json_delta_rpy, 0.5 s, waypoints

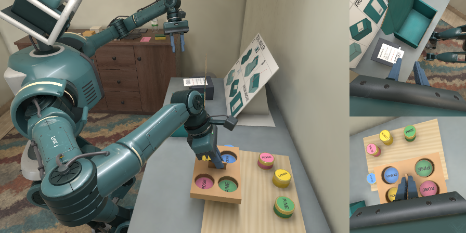R 471 -367 139, 40 -16 -90, -39 -92 -1, 5. L 506 257 239, -1 -45 -90, -100 3 -1, 32. Base. Camera 267 -796 632, 16 80 -58, 97 -22 -4

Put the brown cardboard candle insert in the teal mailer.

{"right": {"position": {"x": -97.3, "y": 142.6, "z": 1.3}, "rotation": {"roll": -0.2, "pitch": 0.6, "yaw": 2.6}, "grip": 0.00}, "left": {"position": {"x": -0.3, "y": -0.1, "z": 0.0}}}
